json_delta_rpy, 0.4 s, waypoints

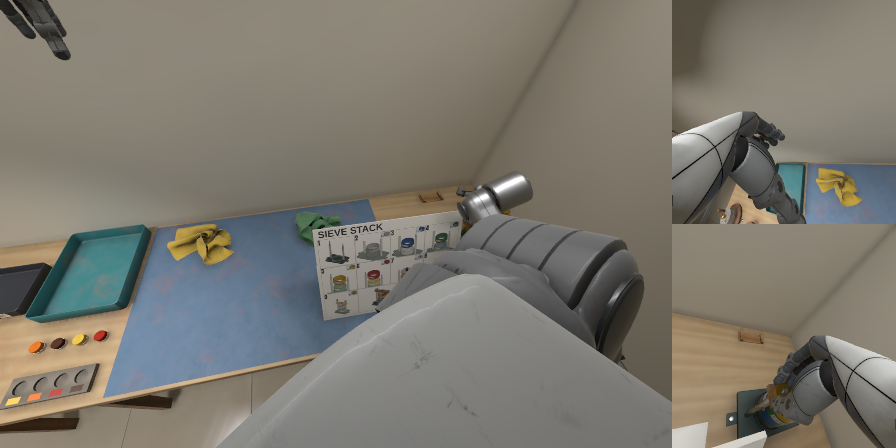R 192 -708 182, 0 0 -100, 34 -94 0, 17, tips 16 34 134, 27 64 135, 7 70 136, -12 62 131. L 693 -60 669, 0 0 -100, -100 0 0, 104, tips 9 10 133, 25 -112 135, 6 -113 135, -11 -113 131. Base. Head -43 52. Camera 110 -54 783, 45 -43 -79, -69 -73 0

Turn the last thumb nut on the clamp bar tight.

{"right": {"position": {"x": -3.0, "y": -2.0, "z": 0.3}, "rotation": {"roll": -0.3, "pitch": 0.7, "yaw": -19.9}, "grip": 0.01, "thumb": {"thumb_x": 3.5, "thumb_y": 30.4, "thumb_z": -13.0}, "index": {"index_x": -4.0, "index_y": -14.0, "index_z": -6.0}, "middle": {"middle_x": -0.4, "middle_y": -15.2, "middle_z": -6.0}, "ring": {"ring_x": 0.0, "ring_y": -0.1, "ring_z": 0.0}}, "left": {"position": {"x": -1.4, "y": -1.3, "z": 0.6}, "rotation": {"roll": 0.0, "pitch": -0.1, "yaw": 0.0}}, "base": {"forward": -0.1, "left": -0.1, "turn_left": 0.0}}
